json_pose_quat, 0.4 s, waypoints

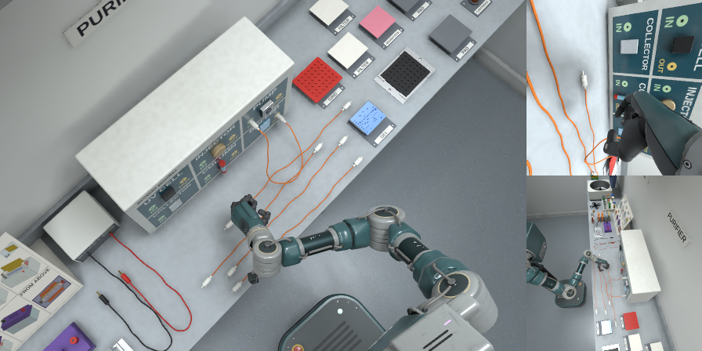R 536 -36 92, 25 -68 -69, 92 39 -6, 14, tips 17 27 107, 17 67 108, 6 43 74, -10 40 66, -22 39 60. Base. Camera 292 161 1483, 20 -19 -96, -65 -76 1
{"arm": {"position": [0.536, -0.036, 0.092], "rotation": [0.314, 0.495, 0.774, -0.241], "gripper": 0.014, "thumb": [0.017, 0.027, 0.107], "index": [0.017, 0.067, 0.108], "middle": [0.006, 0.043, 0.074], "ring": [-0.010, 0.040, 0.066], "little": [-0.022, 0.039, 0.060]}, "base": [0.000, 0.000, 0.000]}

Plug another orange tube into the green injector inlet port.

{"arm": {"position": [0.559, 0.038, 0.043], "rotation": [0.193, 0.648, 0.713, -0.185], "gripper": 0.013, "little": [-0.021, 0.039, 0.060]}}
